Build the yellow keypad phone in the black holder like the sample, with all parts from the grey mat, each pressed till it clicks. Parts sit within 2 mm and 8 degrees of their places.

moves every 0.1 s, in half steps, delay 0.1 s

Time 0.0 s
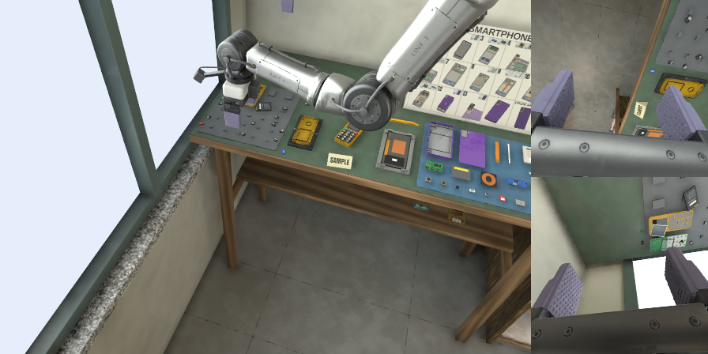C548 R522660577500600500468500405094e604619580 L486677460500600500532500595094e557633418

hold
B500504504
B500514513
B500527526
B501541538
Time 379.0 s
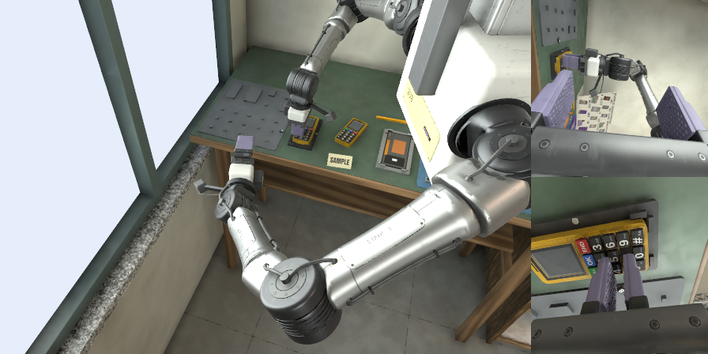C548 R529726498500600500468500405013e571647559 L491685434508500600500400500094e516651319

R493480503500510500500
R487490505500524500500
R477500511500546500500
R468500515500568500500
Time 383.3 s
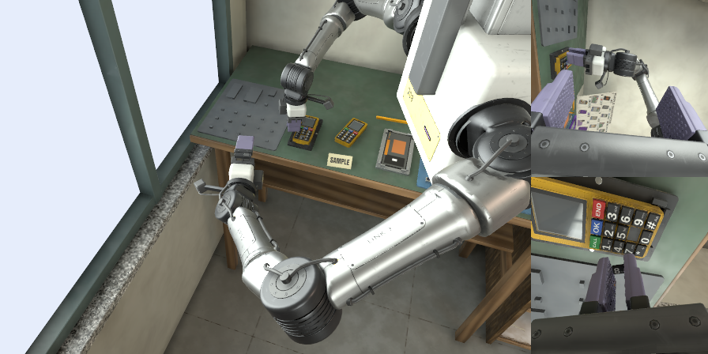C548 R525722498500600500517500402014e570645560 L491685433508500600500400500094e517651319

R524500487500400500500
R524502487500402500500
R519504488500416500500
R514506491500432500500e492496500
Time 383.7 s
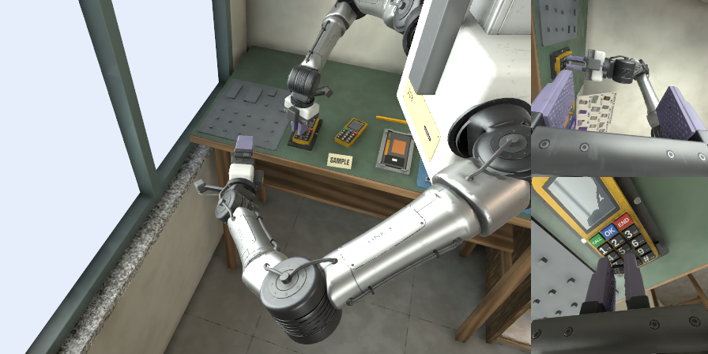C548 R530722495500600500578500437014e569645560 L491685433508500600500400500094e517651319

R509508496500458500500
R502508499500480500500
hold
hold
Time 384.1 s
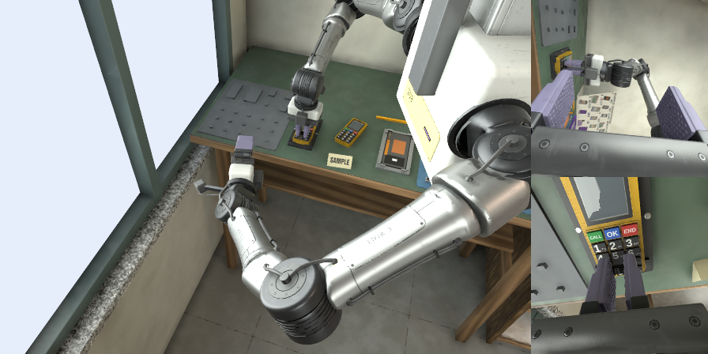C548 R532723494500600500594500467014e568644560 L491685434508500600501400500094e516651319

R500502500500500500500
hold
hold
R500504500
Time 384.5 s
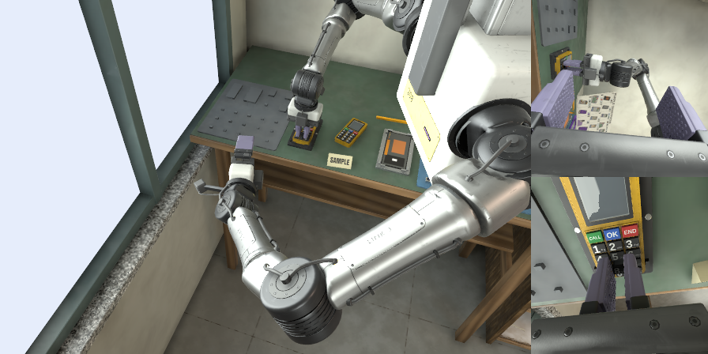C548 R532724494500600500595500468014e568645560 L491685433508500600501400500094e516651319

R500510500
R500510500500498500500
hold
R502502500
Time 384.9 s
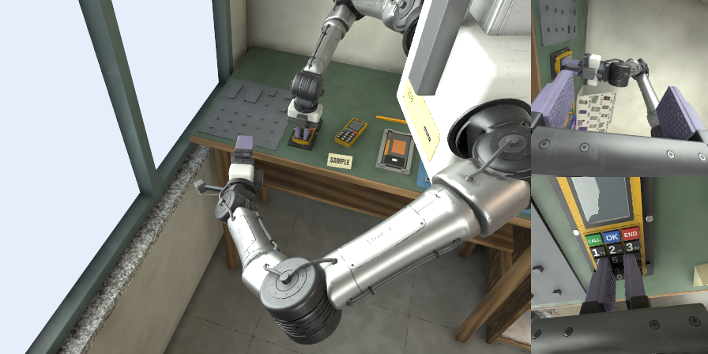C548 R532725494500600500595500468014e568645559 L491685433508500600500400500094e516651319

R502502500500500500514
R500502500500500500503
hold
hold
hold
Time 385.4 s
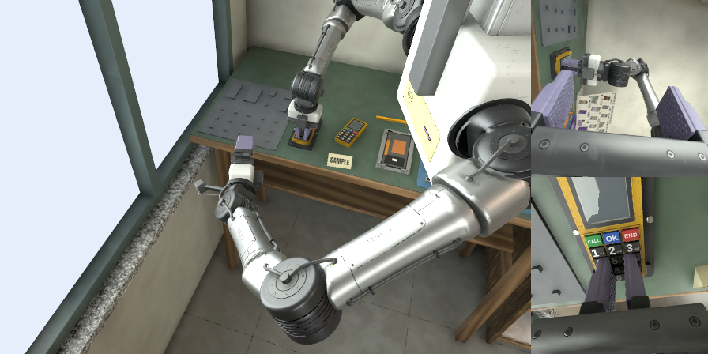C548 R532726494500600500595500469018e568646559 L491685433508500600500400500094e516651319

hold
hold
R500494498
R500490500
R489490504
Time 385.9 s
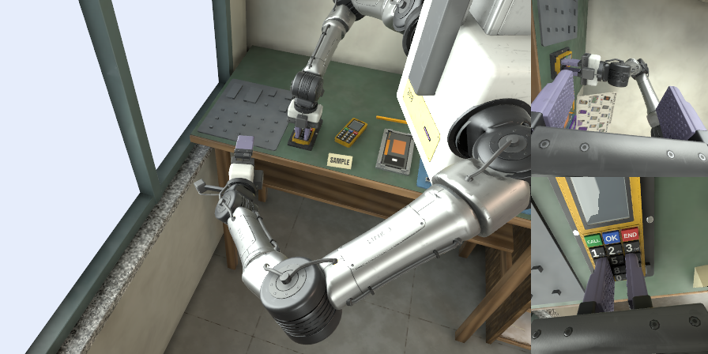C548 R532725494500600500595500469017e568645559 L491685433508500600500400500094e516651319

R478496505
R481504504
R494510501
R502514500
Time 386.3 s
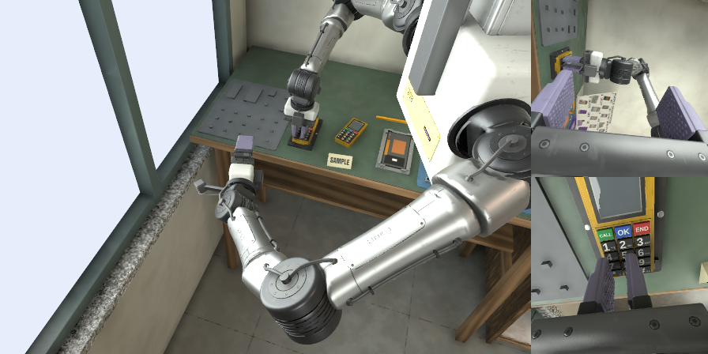C548 R529724495500600500595500469017e567645559 L491685433508500600501400500094e516651319

R502514500
R500512500
hold
hold
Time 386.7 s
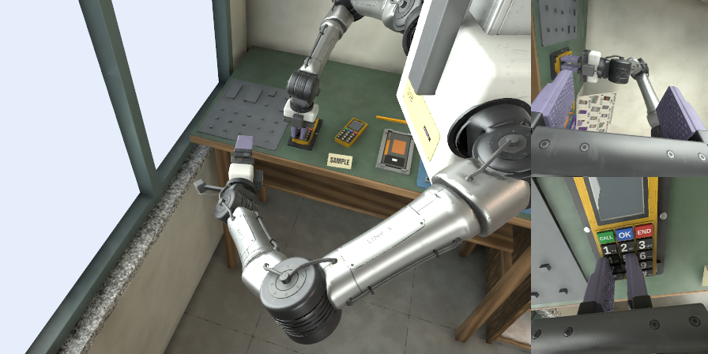C548 R529726495500600500595500469017e567646559 L491685434508500600501400500094e516651319

R502494500
R501474502502500500540
R507444516504500499540
R513426534509500498540
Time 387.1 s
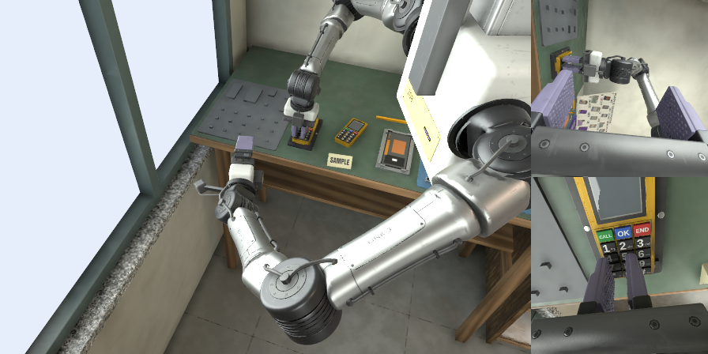C548 R529724495500600500595500469017e567645559 L491686433508500600500400500094e516651319

R528430564515500495540
R539442587520500494540
R542458592522500493540
R535472578520500494540
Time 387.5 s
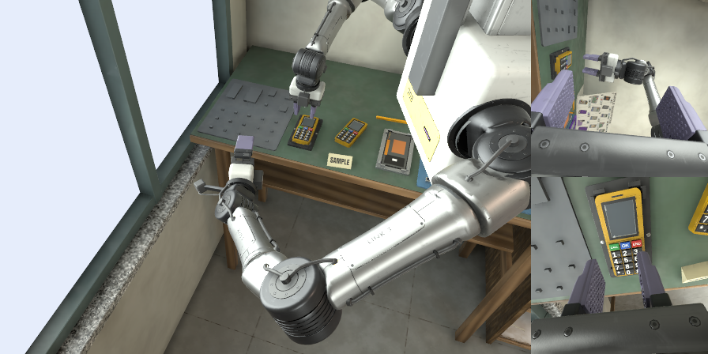C548 R534710507503599510595501469043e574630564 L491685433508500600501400500094e516651319

R522486546512500494540
R510496521505500497533
R503500507
hold
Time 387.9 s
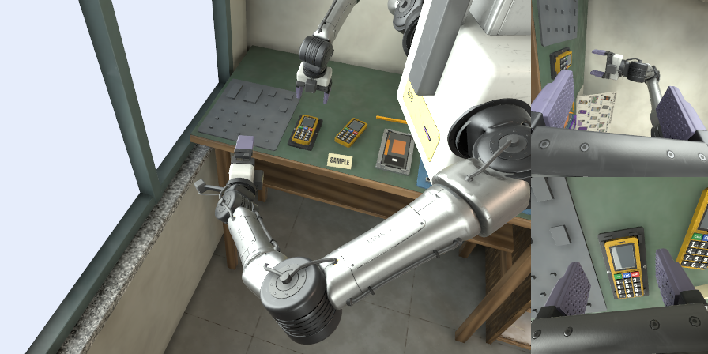C548 R540706518506598519595500469079e580621566 L491685433508500600500400500094e516651319

hold
hold
R495500495500488500460
R490500489498470501460
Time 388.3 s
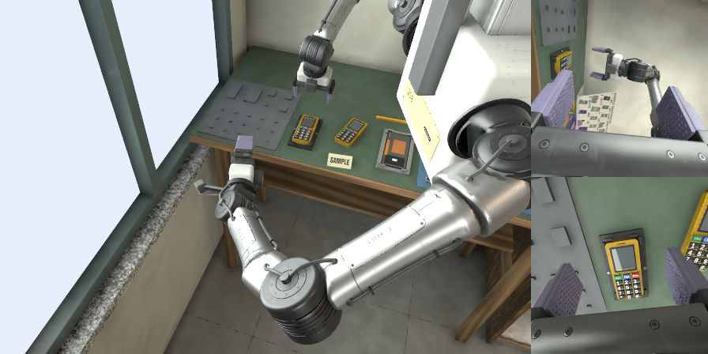C548 R540706518506598519595500469094e580621566 L491685433508500600500400500094e516651319

R485500478496446501460
R480500471494424501460
R473500465494408499460
R472500463492402498460
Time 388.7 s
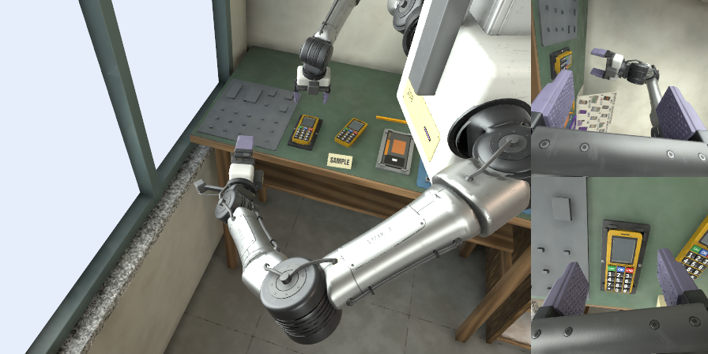C548 R537706514499598518600500504074e579623566 L491685433508500600500400500094e516651319

R473500459493400496460
R479500458493400496465
R481500457493400494500
R483502459496400493500
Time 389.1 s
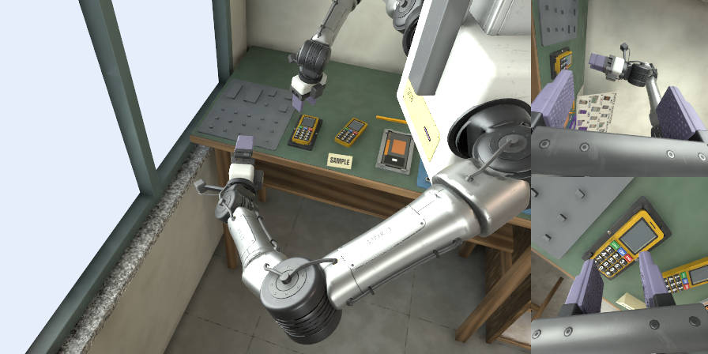C548 R531706506492599509573500569038e576628565 L491685433508500600500400500094e516651319

R481506459497400493500
R481514459498400491500e464530488
R480534461500400492500e457542480
R478554464502402492500
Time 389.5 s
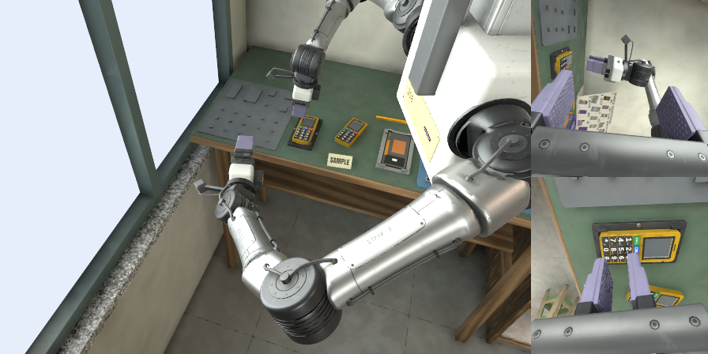C548 R528707497494600501509500600021e570634563 L491685433508500600500400500094e516651319

R483568467502414492500
R485566474501432494500
R493554486501458496500
R497538493500480500500
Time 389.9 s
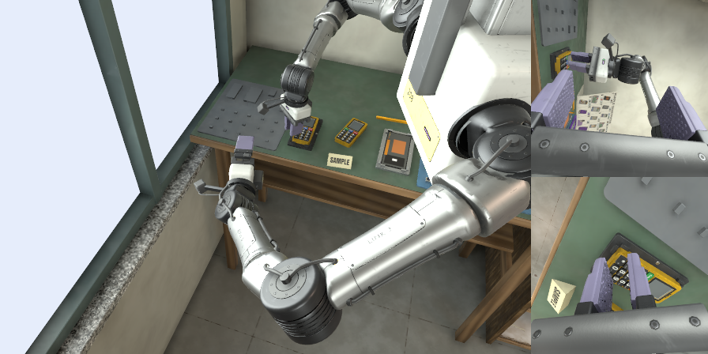C548 R524720490500600500450500587021e562645557 L491685433508500600500400500094e516651319

R500520498
R500506500500498500500
hold
hold
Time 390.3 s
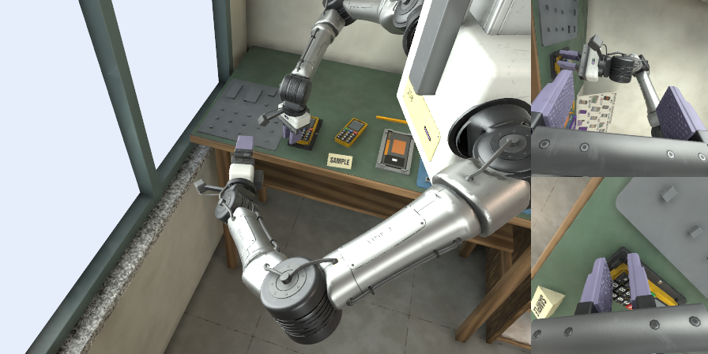C548 R523725490500600500442500581021e560648556 L491685433508500600500400500094e516651319

R500502500
R501504502
R501506502
R502506500
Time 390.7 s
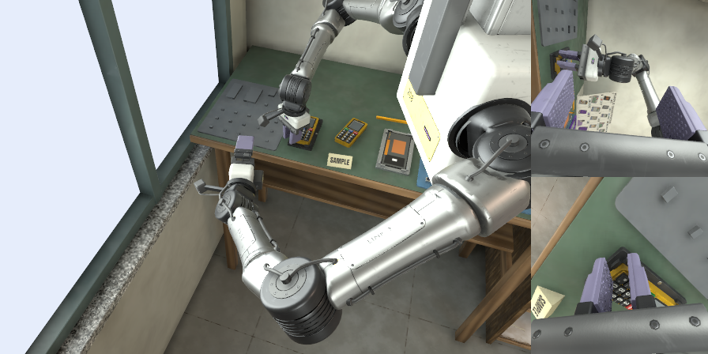C548 R523725490500600500442500581021e560648556 L491685433508500600500400500094e516651319

hold
R502504500
hold
hold
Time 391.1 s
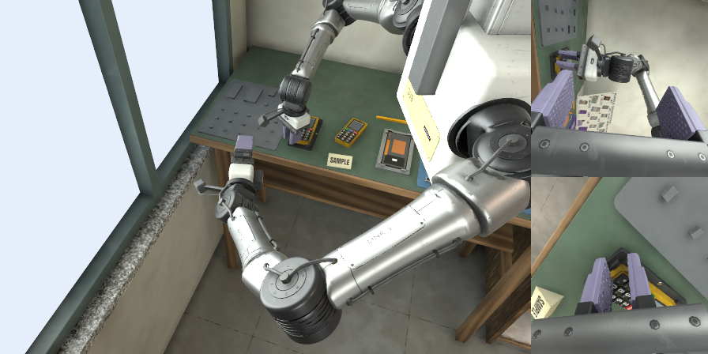C548 R523726490500600500442500581021e560648556 L491685433508500600501400500094e516651319

hold
R500502500
R500500498
R500502498
hold
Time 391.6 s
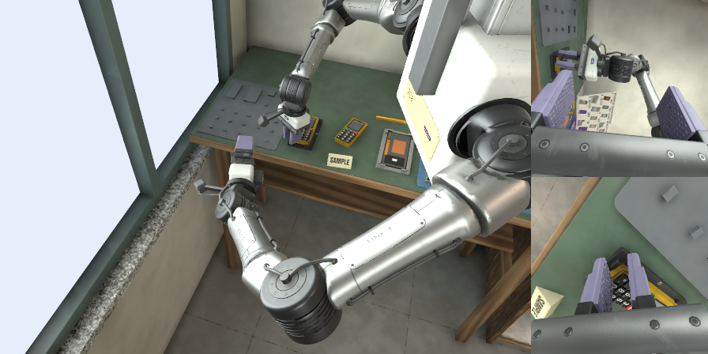C548 R523726490500600500442500581021e560648556 L491685434508500600500400500094e516651319

hold
R502504500
hold
hold
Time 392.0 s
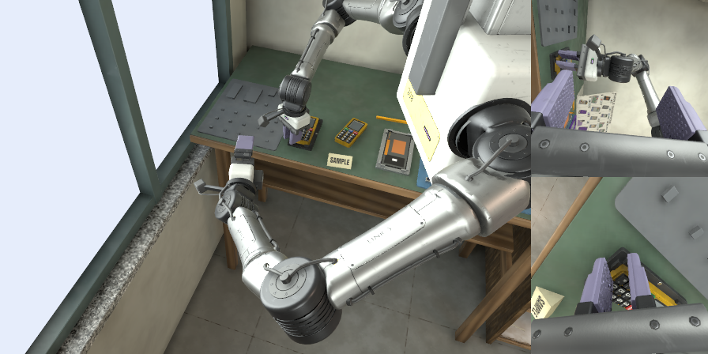C548 R523726490500600500442500581021e560648556 L491685434508500600501400500094e516651319

hold
R500500500
hold
R499500498
hold
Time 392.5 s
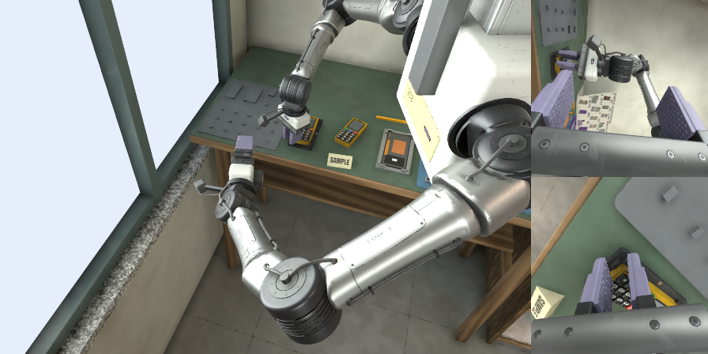C548 R523726490500600500442500581021e560648556 L491685433508500600500400500094e516651319

R499502498
hold
R500502500
hold
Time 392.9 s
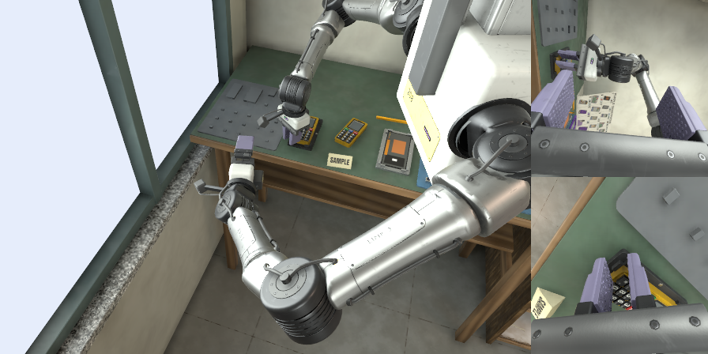C548 R523726489500600500442500581021e560649556 L491685433508500600500400500094e516651319

hold
hold
R500502502
hold
R501502502
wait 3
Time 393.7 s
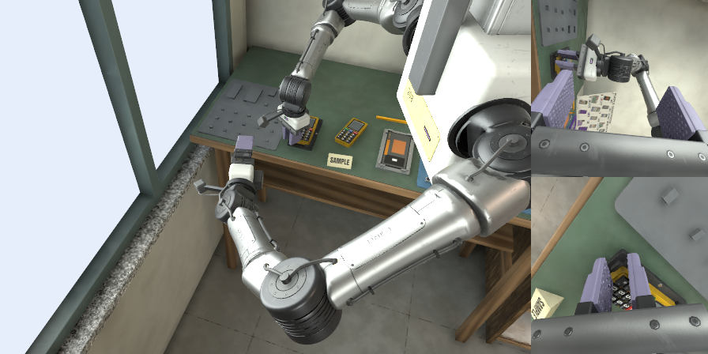C548 R523726490500600500442500581021e560648556 L491685433508500600501400500094e516651319

R503502503
hold
hold
R504502501
hold
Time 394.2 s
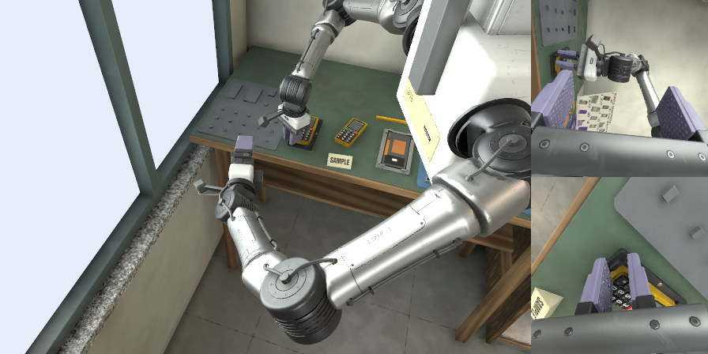C548 R523726490500600500442500581021e560648556 L491685433508500600501400500094e516651319

hold
hold
R502502500500500500493
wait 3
R502502500500500500504
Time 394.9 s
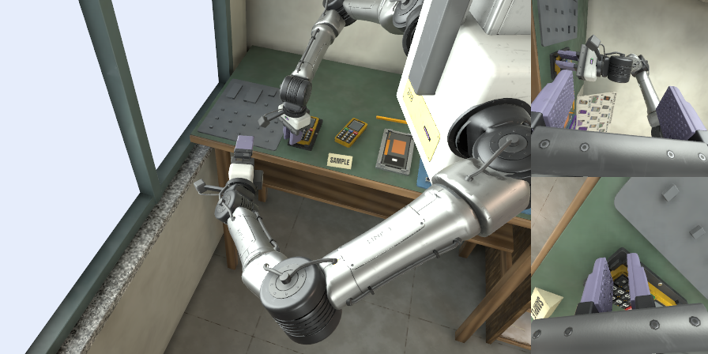C548 R524726490500600500442500581017e561648556 L491685433508500600501400500094e516651319

hold
hold
hold
hold
hold
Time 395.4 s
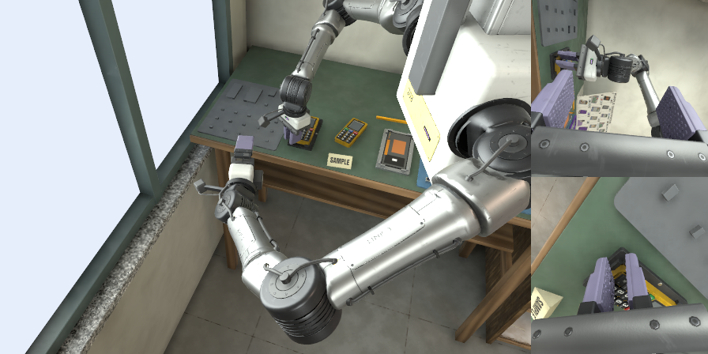C548 R524726490500600500442500581017e561648556 L491685433508500600501400500094e516651319

R502498500
R502496499
R500490498
R500486500
R500484500
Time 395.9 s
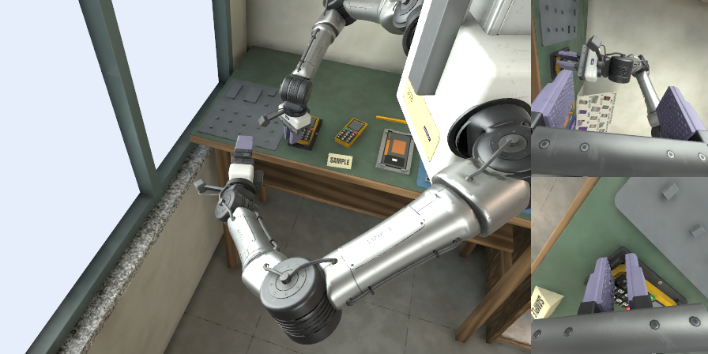C548 R524725490500600500442500581017e561648556 L491685433508500600501400500094e516651319

R500484500
hold
hold
hold
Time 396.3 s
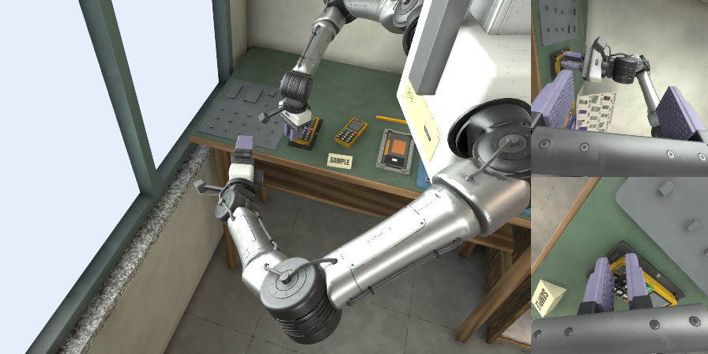C548 R524722490500600500442500581017e561646557 L491685433508500600501400500094e516651319

R500506500500498500500
R500510500500496500500
R500512500500496500500
R500512500
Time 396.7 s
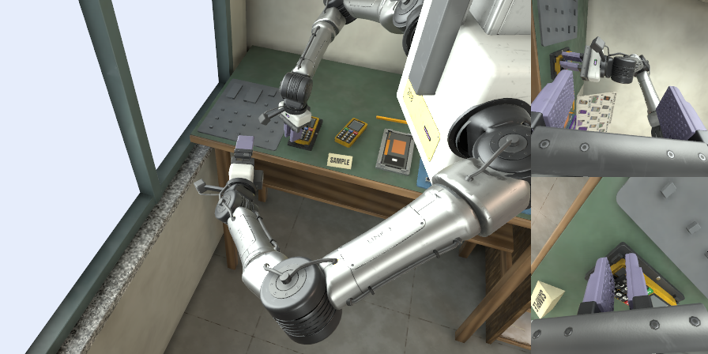C548 R524724490500600500441500580017e561647556 L491685433508500600500400500094e516651319

R500510500
hold
hold
R500504498
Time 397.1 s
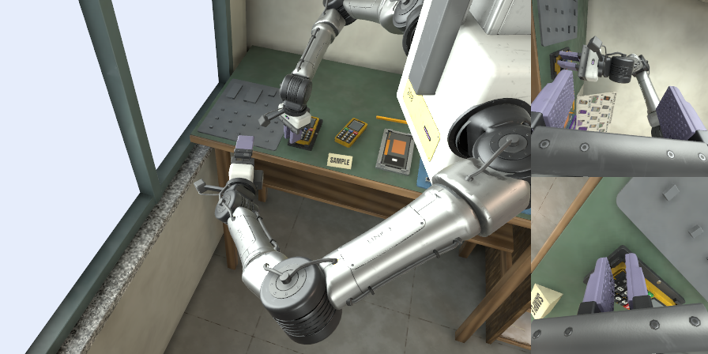C548 R524725490500600500440500580017e561648556 L491685433508500600501400500094e516651319

R500506498
hold
R502506499
hold
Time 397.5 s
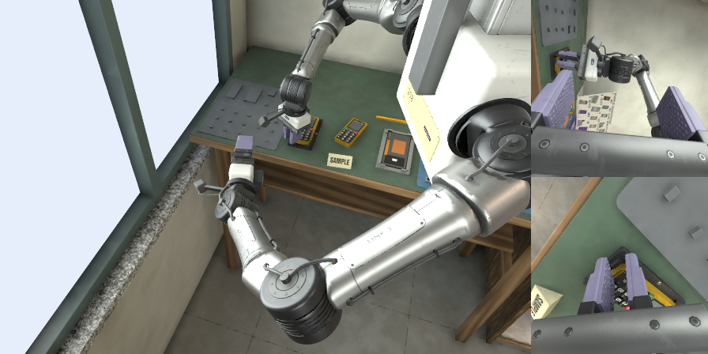C548 R524726490500600500440500580017e560648556 L491685433508500600501400500094e516651319

hold
hold
hold
R502504499
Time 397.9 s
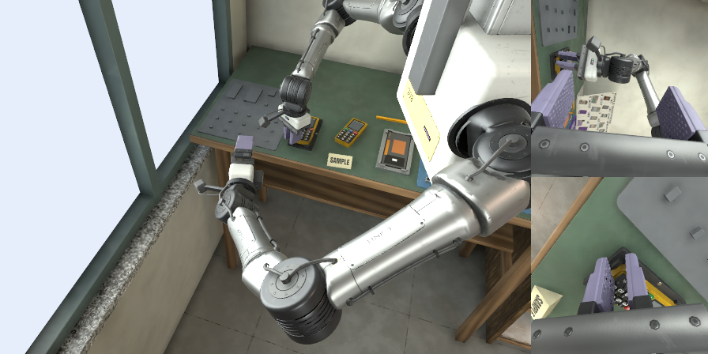C548 R524726490500600500440500580017e560648556 L491685434508500600501400500094e516651319

hold
R502504499500500500515
R502504499500500500504
hold
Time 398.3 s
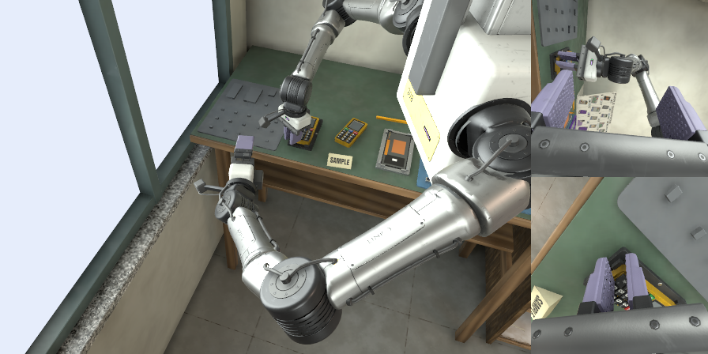C548 R524726490500600500440500580017e560648556 L491685434508500600501400500094e516651319

R500502500
hold
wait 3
R498500500
R497496497
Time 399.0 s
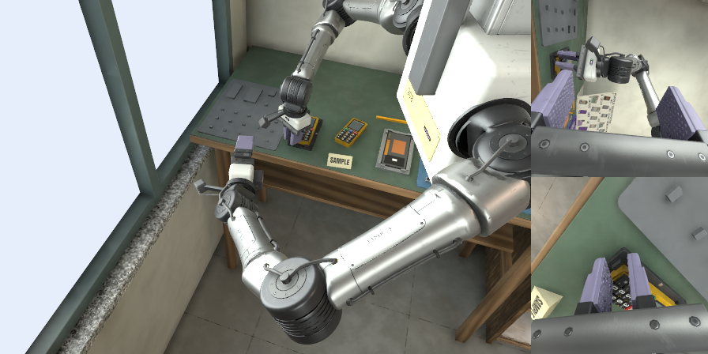C548 R524726490500600500440500580021e560649556 L491685433508500600501400500094e516651319

R497490497
R503486497
R521490490500502500500
R537496482
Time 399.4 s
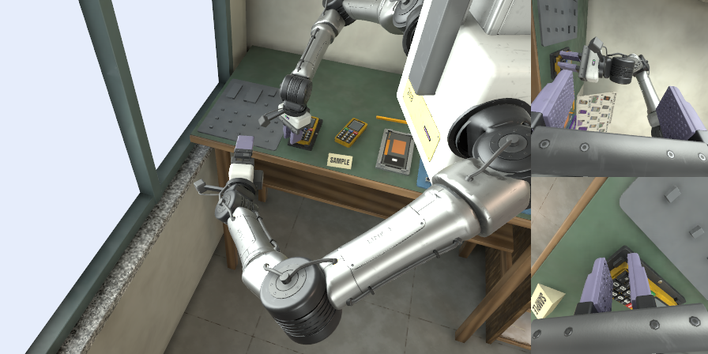C548 R524724489500600500440500580021e560648556 L491685433508500600501400500094e516651319

R537500482500502500500
R526502487
R510504494
R503506497
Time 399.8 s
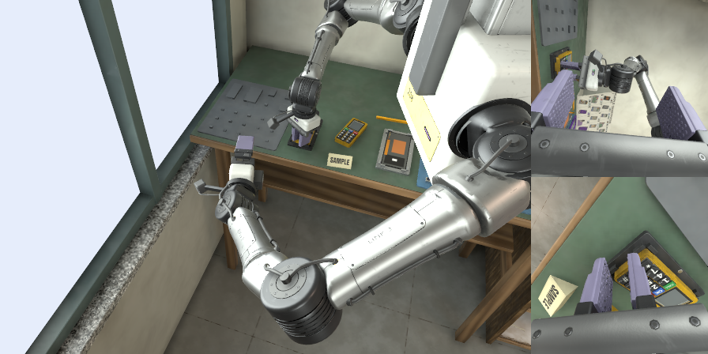C548 R530724486500600500441500581021e561649556 L491685433508500600500400500094e516651319

hold
hold
R500500502
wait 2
R500504500
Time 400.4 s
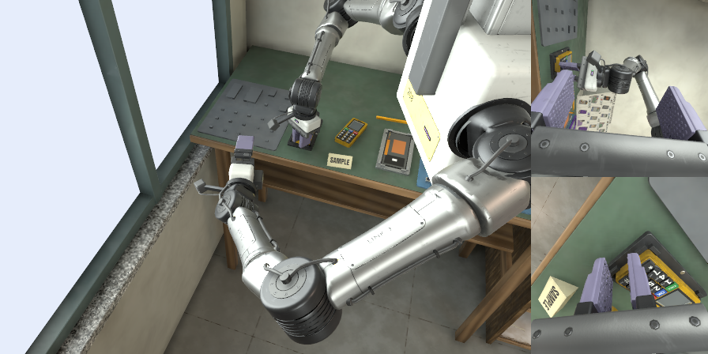C548 R530725486500600500441500581021e561650556 L491685433508500600500400500094e516651319

R500508500
R500512500
R500512500
hold
